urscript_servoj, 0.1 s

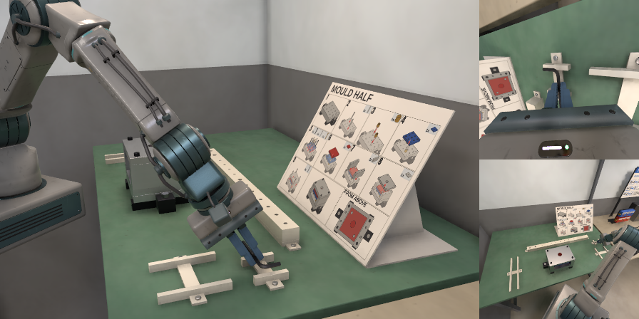R joints 102 48 8 85 33 35 -172, 72 -659 884, 37 -32 -87, -66 57 -49, 5. Torso joints 509. Base. Camera -532 -1006 1263, 82 50 -29, 51 -86 -3
servoj([1.7783, 0.8403, 0.1351, 1.4754, 0.5844, 0.6168, -3.0079])
rq_move(242)
set_torso([0.509])
set_base([0.000, 0.000, 0.0000])

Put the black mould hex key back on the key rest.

servoj([1.7784, 0.8436, 0.1395, 1.4852, 0.5903, 0.5887, -3.0138])
rq_move(255)
set_base([0.000, 0.000, -0.0001])
